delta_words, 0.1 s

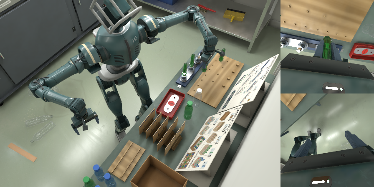R -358 1152 642, 0 100 0, -83 0 -56, 110. L 359 1190 1099, 0 100 0, -59 0 -81, 24. Base. Camera 1350, -5 80 60, 100 6 0

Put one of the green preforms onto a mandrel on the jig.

R right 0 L left 3 up 20 away 50 tipaway 0 close 5
